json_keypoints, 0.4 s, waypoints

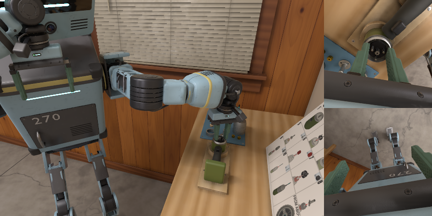R 299 2 370, 0 0 -100, 0 -100 0, 110. L 379 562 100, 0 -1 -100, -22 -98 1, 30. Base. Camera 930 72 615, -80 35 -48, 40 92 -1
{"right": {"points": [298.6, 2.3, 490.4, 298.8, 67.1, 370.3, 299.0, -62.9, 370.5]}, "left": {"points": [379.7, 562.4, 219.7, 373.8, 537.4, 99.9, 384.7, 586.0, 99.6]}, "base": [0.0, 0.0, 0.000]}

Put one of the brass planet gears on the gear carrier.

{"right": {"points": [298.5, 2.2, 490.4, 298.7, 67.1, 370.3, 298.9, -62.9, 370.5]}, "left": {"points": [349.3, 585.2, 236.7, 343.8, 560.2, 116.9, 354.2, 608.9, 116.6]}, "base": [-0.1, 0.1, 0.000]}
